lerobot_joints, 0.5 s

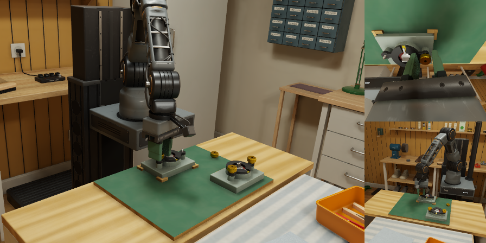R joints 32 24 111 -1 45 140, 416 -226 74, -1 -1 -100, 15 -99 1, 30. Torso joints 478. Base. Camera 1051 -854 482, -63 70 -33, 73 68 6
{"j1.pos": 32.1, "j2.pos": 23.7, "j3.pos": 111.3, "j4.pos": -1.0, "j5.pos": 45.1, "j6.pos": 139.9, "grip.pos": 32, "t1.pos": 478.2, "forward.pos": 0.0, "left.pos": 0.0, "turn_left.pos": 0.0}

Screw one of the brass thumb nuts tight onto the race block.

{"j1.pos": 32.1, "j2.pos": 23.9, "j3.pos": 111.1, "j4.pos": -1.0, "j5.pos": 45.5, "j6.pos": 71.2, "grip.pos": 32, "t1.pos": 478.2, "forward.pos": 0.0, "left.pos": 0.0, "turn_left.pos": 0.0}
